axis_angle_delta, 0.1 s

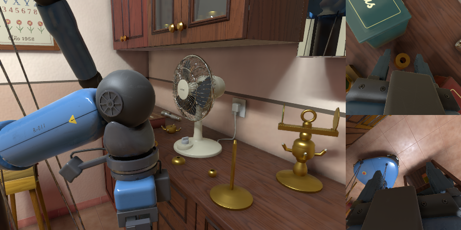R 383 -355 114, 8 -7 -99, 3 -100 7, 94. L 328 815 49, 25 62 -74, 93 -38 0, 53. Base. Camera 392 -633 389, 12 96 -25, 99 -12 0

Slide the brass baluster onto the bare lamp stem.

right position: 0.0 0.0 0.0
left position: 0.0 0.0 0.0; rotation: -0.09 1.00 -0.01 0.3; gripper: 1.3
base: 0.0 0.0 0.0
